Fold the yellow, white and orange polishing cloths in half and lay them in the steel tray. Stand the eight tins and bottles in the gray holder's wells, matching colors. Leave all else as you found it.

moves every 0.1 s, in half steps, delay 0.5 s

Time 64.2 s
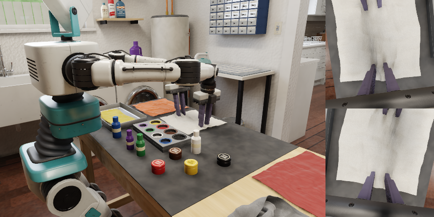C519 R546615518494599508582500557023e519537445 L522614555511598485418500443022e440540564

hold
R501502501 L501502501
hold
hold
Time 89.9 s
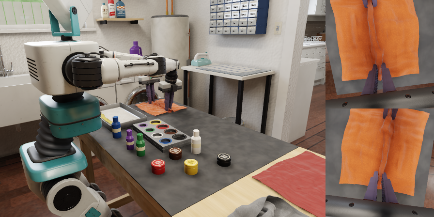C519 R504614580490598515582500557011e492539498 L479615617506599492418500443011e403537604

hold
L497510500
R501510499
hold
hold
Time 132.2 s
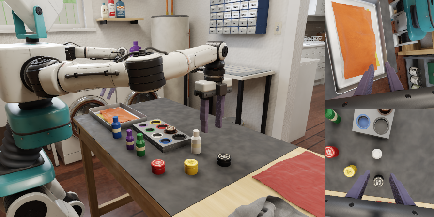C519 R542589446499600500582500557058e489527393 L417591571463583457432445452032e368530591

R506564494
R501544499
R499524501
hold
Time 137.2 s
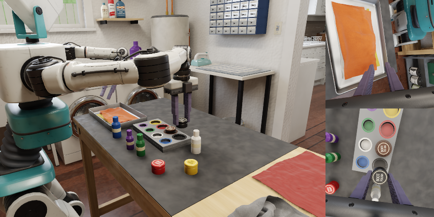C519 R515596477500600500582500557047e493528405 L417591571463583458432445452032e368530591

R500500500
R500504500
R500508500
R500510500
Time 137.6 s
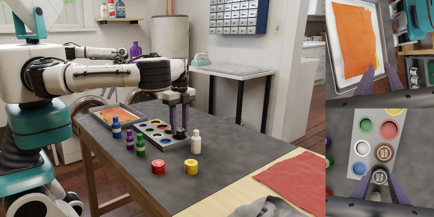C519 R514604478500600500582500557047e493530406 L417591571463583458432445452032e368530591

R500510500
R500510500
R500508500
R500508500
R500510500
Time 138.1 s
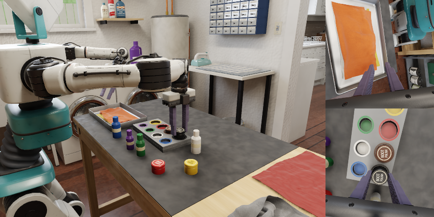C519 R514605478500600500582500557047e493531406 L417591571463583458432445452032e368530591

R500510500
R500508500
R500508500
R500500500
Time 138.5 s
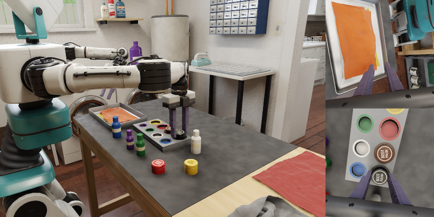C519 R514607478500600500582500557047e494531406 L417591571463583458432445452032e368530591

hold
hold
hold
hold
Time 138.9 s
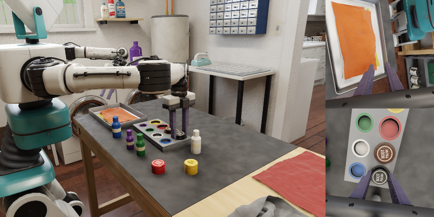C519 R514608478500600500582500557047e494532406 L417591571463583458432445452032e368530591

hold
R500500500500500500511
hold
hold
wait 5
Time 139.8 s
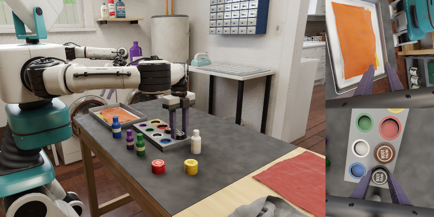C519 R514608478500600500582500557047e494532406 L417591571463583458432445452032e368530591

R500482500
R499462499
R490454490
R478458479
R458470460
R445482444
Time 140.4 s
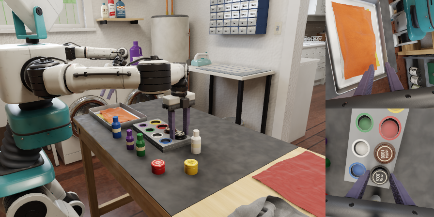C519 R514608478500600500582500557058e494532406 L417591571463583458432445452032e368530591

R459492436
R480498434
R499502426
R513504418
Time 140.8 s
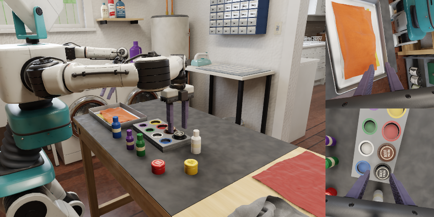C519 R512599475500600500582500557058e493529402 L417591571463583457432445452032e368530591

R523504419
R531504422
R540508421
R547512420
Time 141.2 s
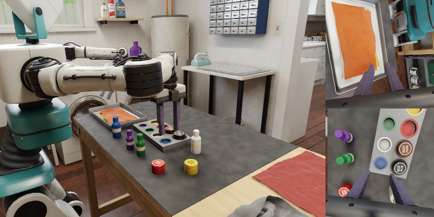C519 R503597462501600501582499557058e487530388 L417591571463583457432445452032e368530591

R547516423
R541522431
R529530453
R515538476
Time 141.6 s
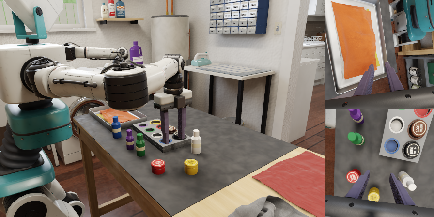C519 R508597444500600501582500557058e479532374 L417591571463583457432445452032e368530591

R507542490
R501540499
R500524500
R500508500
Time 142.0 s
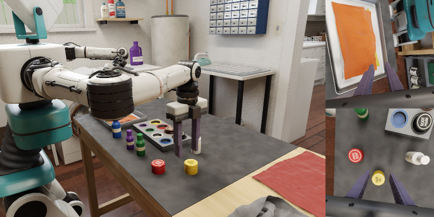C519 R518601427499600501582500557058e473534367 L417591571463583457432445452032e368530591

hold
hold
R500500500500500500497
hold
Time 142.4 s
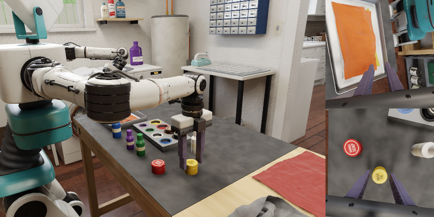C519 R520610424500600500582500557058e473535366 L417591571463583458432445452032e368530591

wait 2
R500500500500502500497
hold
R500500500500500500497
hold
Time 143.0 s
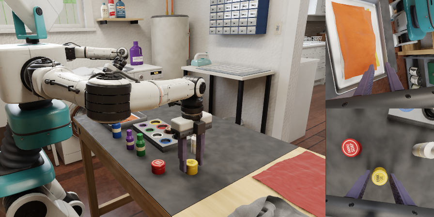C519 R520611424500600500582500557058e473535366 L417591571463583458432445452032e368530591

R500500500500500500497
hold
R500500500500500500497
hold
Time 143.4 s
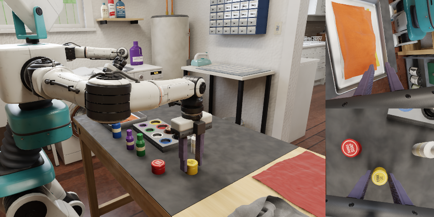C519 R520611424500600500583500556049e473535366 L417591571463583458432445452032e368530591

R500500500500500500497
hold
R500500500500500500497
R500500500500500500497
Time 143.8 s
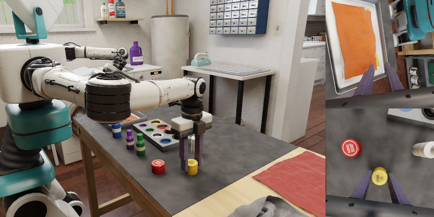C519 R520611424500600500583500556043e473535366 L417591571463583458432445452032e368530591

R500500500500500500497
R500500500500500500497
R500500500500500500497
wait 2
R499480501500498500497
R500462503
R497456506
R492460514
R481470537
R470480557e520488522 Le501500499
R460488570
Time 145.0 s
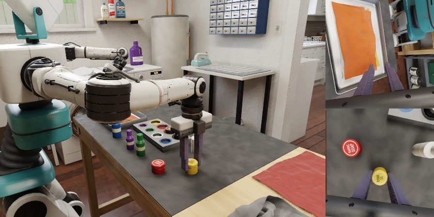C519 R520609424500600500582500557042e472535366 L417591571463583458432445452032e368530591

R459490577
R462494574500500500500
R469494570
R474496567e529486545
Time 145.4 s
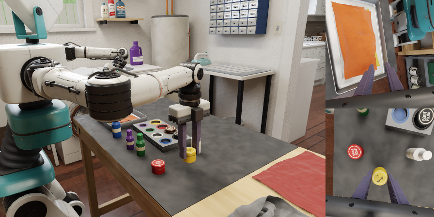C519 R518601428500600500582500557042e474534367 L417591571463583458432445452032e368530591

R476496568
R480494570
R482496571
R482498571
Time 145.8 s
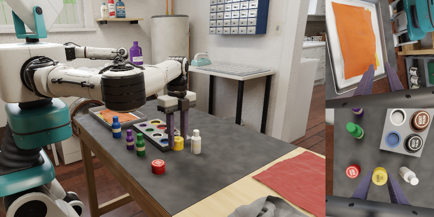C519 R509599444500600500582500557042e480532375 L417591571463583458432445452032e368530591

R482498571
R484500571
R484500571
R484500571
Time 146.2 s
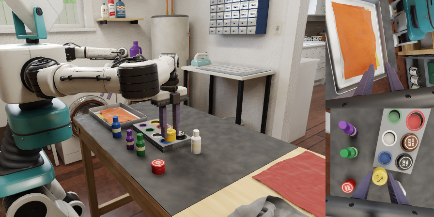C519 R504598460500600499582500557042e487529387 L417591571463583458432445452032e368530591

R484500571
R484500571e507488568
R484500571e504492571
R484498571e501500571
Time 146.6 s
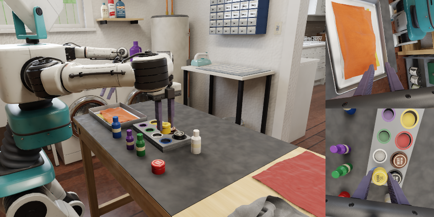C519 R500597475500600499582500557042e492528401 L417591571463583458432445452032e368530591

R484500571e497498569
R484500571
R482500571
R479506568
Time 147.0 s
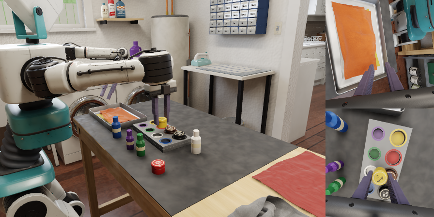C519 R496597491500600499582500557042e495527417 L417591571463583458432445452032e368530591

R480516561
R488524538
R496528513
R500520500
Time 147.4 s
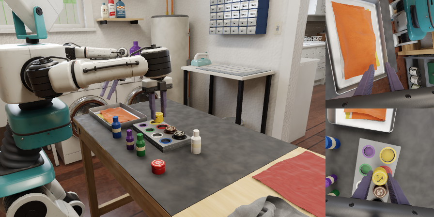C519 R492597507500600499582500557042e494526433 L417591571463583458432445452032e368530591

hold
hold
hold
R503502500
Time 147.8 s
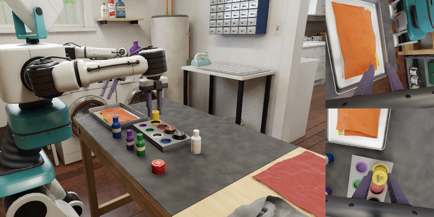C519 R488601520500600499582500557042e491528445 L417591571463583458432445452032e368530591

R503506500
R503508500
R503508500
R501510499
R500510500
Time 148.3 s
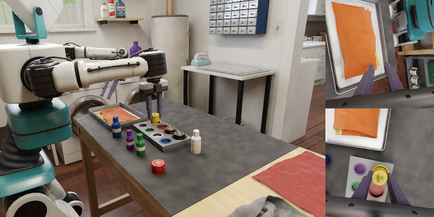C519 R488603520500600500582500557042e491530445 L417591571463583458432445452032e368530591

R500510500
R500508500
R500508500
R500510500
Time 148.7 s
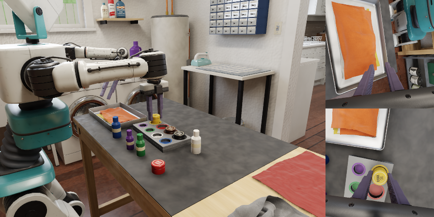C519 R488605520500600500582500557042e491530445 L417591571463583458432445452032e368530591

R500508500
hold
R500500500
hold
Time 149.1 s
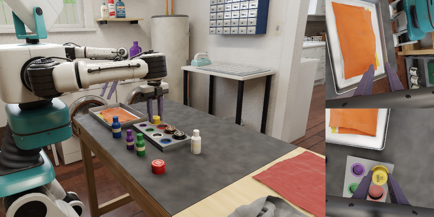C519 R489607520500600500582500557042e491532445 L417591571463583458432445452032e368530591

hold
hold
hold
hold
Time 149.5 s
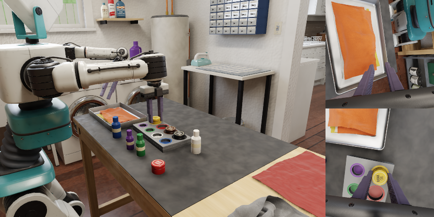C519 R489608520500600500582500557042e491532445 L417591571463583458432445452032e368530591

R500500500500500500514
hold
hold
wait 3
R500478500
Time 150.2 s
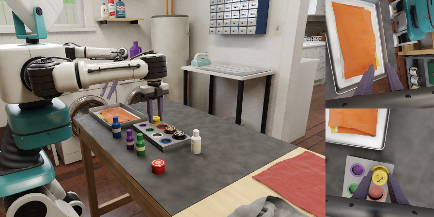C519 R489608520500600500582500557044e491532445 L417591571463583458432445452032e368530591

R500458497
R503456486
R509466470
R519476440
R525484416
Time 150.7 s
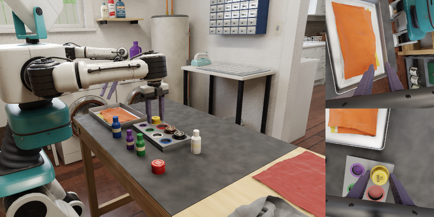C519 R489607520500600500582500557056e491532445 L417591571463583458432445452032e368530591

R525492408
R521498412
R517500416
R513500418
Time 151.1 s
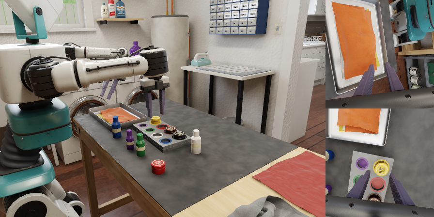C519 R490598515500600500582500557056e492528441 L417591571463583457432445452032e368530591

R511500416
R510500418
R507500418
R506500416e476502424
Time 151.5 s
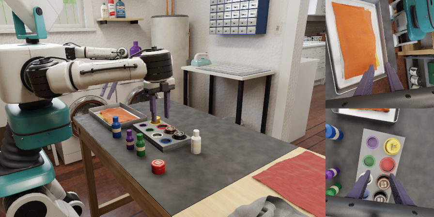C519 R496597495500600501582499557056e495527422 L417591571463583457432445452032e368530591

R504502415e470498424
R503502416e466504426
R500502417
R498504415
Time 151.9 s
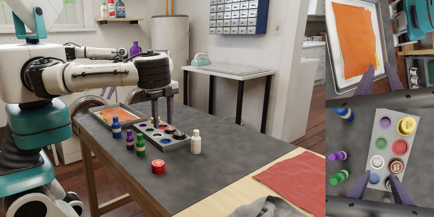C519 R498597477500600501582499557056e493529404 L417591571463583457432445452032e368530591

R494506417
R490508418
R483512414
R477520414
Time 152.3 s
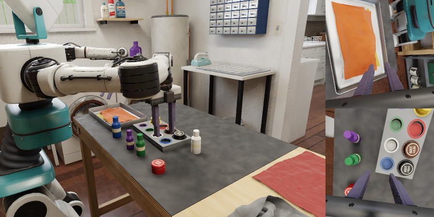C519 R499597458500600501582499557056e486529386 L417591571463583457432445452032e368531591

R479532435
R485544458
R491548480
R497544494
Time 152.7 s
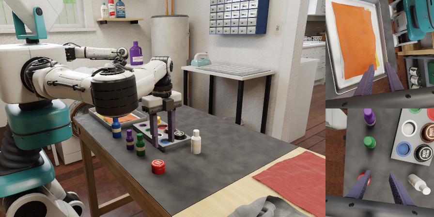C519 R498598439500600501582499557056e475533369 L417591571463583457432445452032e368531591

R500526500
R501508501
hold
hold
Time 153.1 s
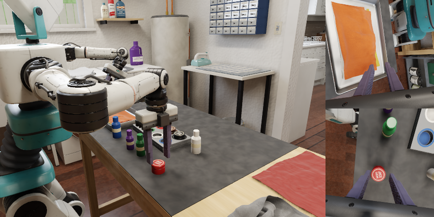C519 R493608426500600500582500557056e462536358 L417591571463583457432445452032e368531591

R500500500500500500497
hold
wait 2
R500500500500500500497
hold
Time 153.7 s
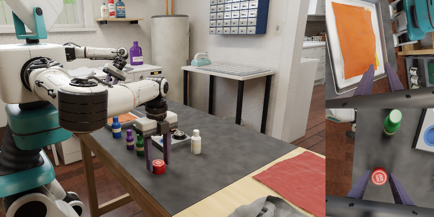C519 R494611426500600500582500557056e463536358 L417591571463583458432445452032e368531591

R500500500500500500497
hold
R500500500500500500497
hold
R500500500500500500497
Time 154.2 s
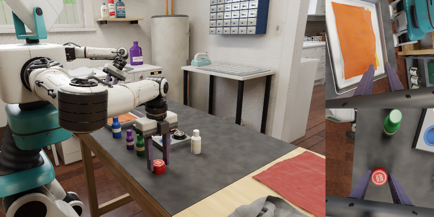C519 R494611426500600500582500557050e463536358 L417591571463583458432445452032e368531591

hold
R500500500500500500497
R500500500500500500497
R500500500500500500497
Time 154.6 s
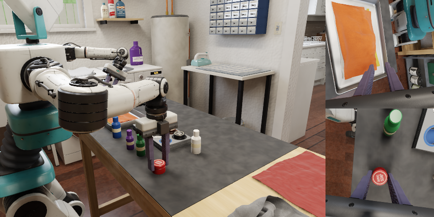C519 R494611426500600500582500557045e463536358 L417591571463583458432445452032e368531591

R500500500500500500497
R500500500500500500497
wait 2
R500482500
R500464500
R503456506
R507456515
R515462539
R522472563
R520484572
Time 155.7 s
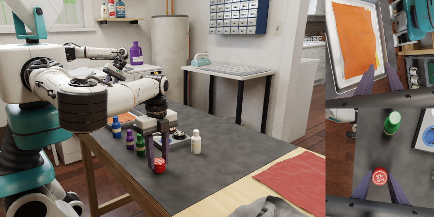C519 R494608426500600500582500557044e462536358 L417591571463583458432445452032e368531591

R515492570
R511494569e548484557
R507496571e544478559
R504498571e539482557
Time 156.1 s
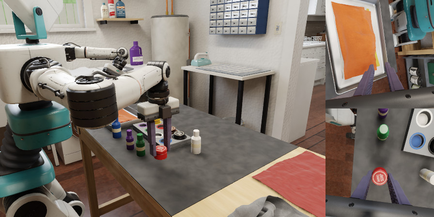C519 R496600432500600500582500557044e466535361 L417591571463583458432445452032e368531591

R501498571e536490560
R500498569501500501500
R500498569
R501498571
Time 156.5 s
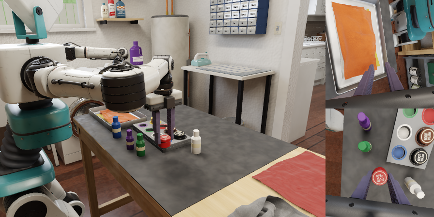C519 R499598448500600500582500557044e479532374 L417591571463583458432445452032e368530591

R500500569
R498500571
R498500571
R498500571
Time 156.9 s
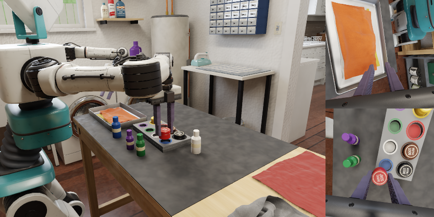C519 R499597464499600500582501557044e488529388 L417591571463583458432445452032e368530591

R497500569
R497498569
R497500569
R497508567
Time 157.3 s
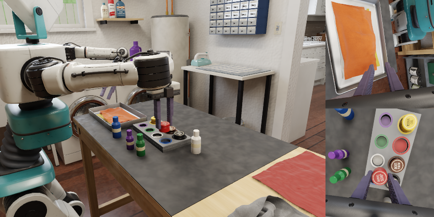C519 R499597480499600500582501557044e493528403 L417591571463583458432445452032e368530591

R495518559
R498526537
R500530511
R500520500
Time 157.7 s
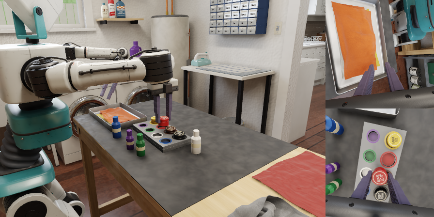C519 R498597496499600500582501557044e495528419 L417591571463583458432445452032e368530591

hold
hold
hold
R500500500
